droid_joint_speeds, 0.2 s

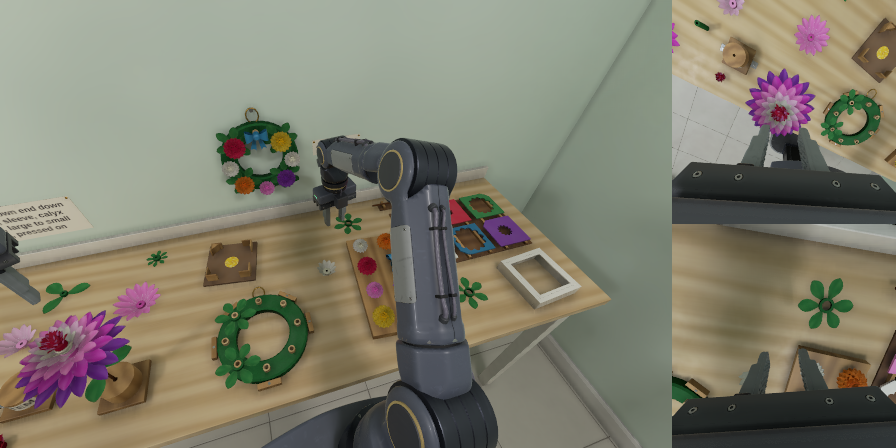R joints 8 48 -3 63 -19 66 -5, 596 -325 108, 0 1 -100, 3 -100 -1, 36. L joints -20 13 -17 80 -16 88 15, 447 267 343, 0 0 -100, 20 -98 0, 36. Torso joints 507. Base. Camera 45 -38 722, 62 -33 -72, -47 -88 0

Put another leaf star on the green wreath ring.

[0.30, 0.50, 0.03, -1.09, 0.03, 0.47, -0.56, 0.67, 0.00, 0.00, 0.00, 0.00, 0.00, 0.00, 0.00, 0.67, 0.000, 0.000, 0.000, 0.00]
